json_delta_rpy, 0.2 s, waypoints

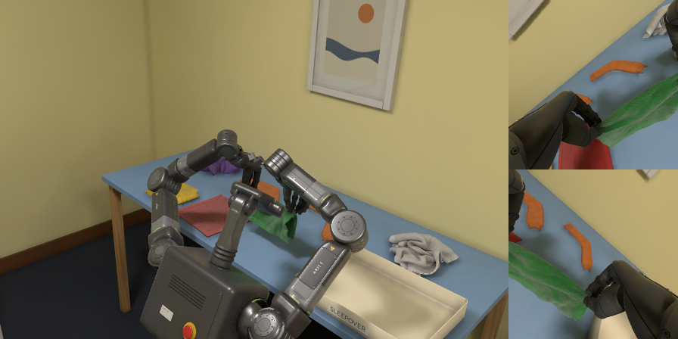R 524 51 969, 0 -1 -100, 100 0 0, 0, tips 17 33 124, 22 49 125, 5 47 125, -12 47 122, -27 49 110. L 525 254 968, 0 -1 -100, -100 0 0, 1, tips 17 -35 125, 23 -52 126, 6 -50 126, -12 -47 122, -28 -49 109. Base. Camera -591 -843 1721, 66 64 -40, 71 -71 3

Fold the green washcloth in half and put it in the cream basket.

{"right": {"position": {"x": 0.3, "y": -5.5, "z": 0.4}, "rotation": {"roll": 0.4, "pitch": 0.0, "yaw": 0.0}, "thumb": {"thumb_x": 1.7, "thumb_y": 31.3, "thumb_z": -13.7}, "index": {"index_x": -3.4, "index_y": -18.3, "index_z": -8.9}, "middle": {"middle_x": -0.2, "middle_y": -7.8, "middle_z": -4.4}, "ring": {"ring_x": 0.0, "ring_y": 0.9, "ring_z": 0.0}, "little": {"little_x": 0.1, "little_y": 0.0, "little_z": 0.0}}, "left": {"position": {"x": 0.0, "y": -5.3, "z": 1.4}, "rotation": {"roll": 0.3, "pitch": 0.0, "yaw": 0.0}, "grip": 0.00, "thumb": {"thumb_x": 1.9, "thumb_y": -33.0, "thumb_z": -15.3}, "index": {"index_x": -4.1, "index_y": 21.3, "index_z": -10.4}, "middle": {"middle_x": -0.6, "middle_y": 9.8, "middle_z": -5.2}, "ring": {"ring_x": 0.0, "ring_y": -0.7, "ring_z": 0.0}, "little": {"little_x": 0.1, "little_y": -0.7, "little_z": 0.0}}, "base": {"forward": 0.0, "left": -37.4, "turn_left": 0.1}}
